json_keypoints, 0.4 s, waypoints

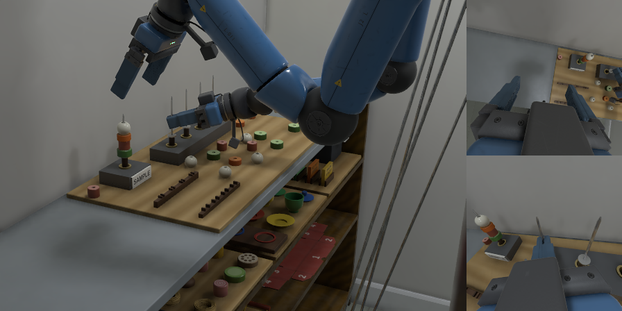R 600 -262 108, 94 13 -30, 13 -99 0, 2. L 549 118 308, 49 -10 -87, -21 -98 0, 94. Base. Camera 108 1289 651, 20 -91 -36, -97 -22 2
{"right": {"points": [486.9, -277.2, 143.7, 598.8, -250.8, 107.6, 601.8, -272.7, 107.5]}, "left": {"points": [489.8, 129.9, 411.9, 536.9, 62.0, 307.9, 560.5, 173.5, 308.3]}, "base": [0.0, 0.0, 0.000]}

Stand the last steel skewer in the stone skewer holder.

{"right": {"points": [487.3, -277.3, 142.8, 597.9, -242.4, 106.2, 603.2, -281.1, 106.2]}, "left": {"points": [490.4, 129.7, 411.7, 537.4, 61.9, 307.6, 561.1, 173.4, 308.0]}}
